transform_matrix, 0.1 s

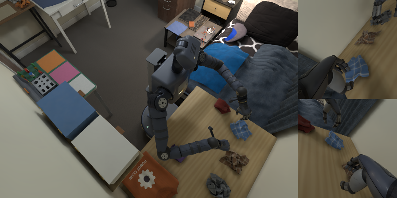R 557 -104 98, 7 3 -100, 73 68 7, 41, tips 15 19 124, 21 75 125, 4 75 126, -13 75 122, -27 77 109. L 578 199 93, 13 -6 -99, -87 46 -14, 35, tips 15 -22 124, 21 -72 125, 4 -72 125, -13 -72 121, -27 -74 109. Base. Camera 301 -566 1310, -29 33 -90, 79 62 -3
right matrix: -0.676 0.734 0.069 0.557 0.737 0.676 0.032 -0.104 -0.024 0.072 -0.997 0.098; gripper: 0.041; thumb: 0.015 0.019 0.124; index: 0.021 0.075 0.125; middle: 0.004 0.075 0.126; ring: -0.013 0.075 0.122; little: -0.027 0.077 0.109
left matrix: -0.469 -0.874 0.125 0.578 -0.883 0.465 -0.063 0.199 -0.003 -0.141 -0.990 0.093; gripper: 0.035; thumb: 0.015 -0.022 0.124; index: 0.021 -0.072 0.125; middle: 0.004 -0.072 0.125; ring: -0.013 -0.072 0.121; little: -0.027 -0.074 0.109
base: 0.000 0.000 0.000

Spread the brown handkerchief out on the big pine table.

right matrix: -0.607 0.785 0.126 0.602 0.793 0.609 0.030 -0.113 -0.054 0.118 -0.992 0.100; thumb: 0.015 0.018 0.124; ring: -0.013 0.074 0.122
left matrix: -0.469 -0.874 0.126 0.578 -0.883 0.465 -0.064 0.199 -0.003 -0.141 -0.990 0.093; ring: -0.013 -0.073 0.122; little: -0.027 -0.075 0.109
